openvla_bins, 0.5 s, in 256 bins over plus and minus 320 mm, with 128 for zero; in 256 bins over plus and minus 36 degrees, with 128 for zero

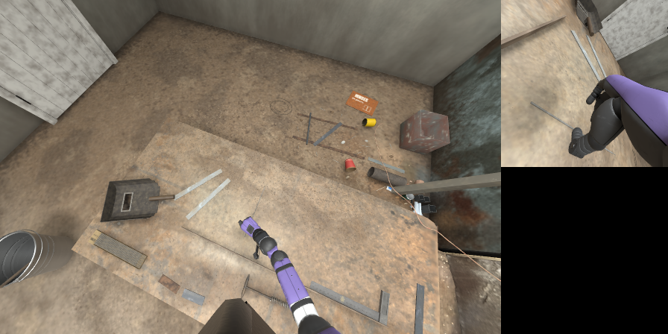R -9 330 953, 9 12 99, -86 -49 13, 27, tips 15 12 111, 17 73 105, 7 36 87, -8 31 79, -18 32 70. Base. Camera 1080, 0 -36 -93

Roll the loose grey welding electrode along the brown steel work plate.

129 133 152 130 134 130 16 129 133 126 129 125 127 128 128 127 128 128 127 128 128 128 128 128 128
